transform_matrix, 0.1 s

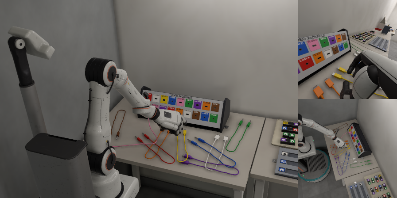R 596 -123 59, 38 10 -92, 34 -94 4, 13, tips 24 42 155, 24 92 157, 9 62 105, -14 57 94, -30 55 85. Base. Camera -919 -698 1178, 79 36 -50, 38 -92 -7
matrix: 0.858 0.344 0.381 0.596 0.333 -0.938 0.097 -0.123 0.391 0.044 -0.919 0.059; gripper: 0.013; thumb: 0.024 0.042 0.155; index: 0.024 0.092 0.157; middle: 0.009 0.062 0.105; ring: -0.014 0.057 0.094; little: -0.030 0.055 0.085
base: 0.000 0.000 0.000

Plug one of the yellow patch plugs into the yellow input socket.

matrix: 0.846 0.360 0.392 0.592 0.329 -0.933 0.148 -0.144 0.419 0.004 -0.908 0.046; index: 0.024 0.091 0.157; middle: 0.009 0.062 0.106; ring: -0.014 0.057 0.093
